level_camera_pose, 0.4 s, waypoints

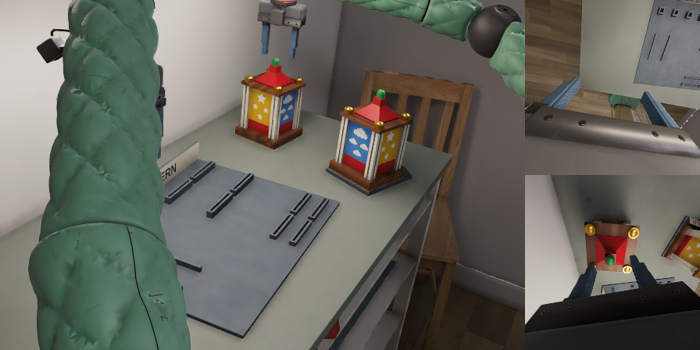R 80 476 1508, 0 100 0, 94 0 -35, 60. L -144 369 665, 0 100 0, 52 0 85, 110. Base. Camera 709, 4 48 87, 100 -8 0
R520619627500600500594500465060 L464592416500600500552500585110 B500500500

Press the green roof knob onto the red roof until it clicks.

R535616618
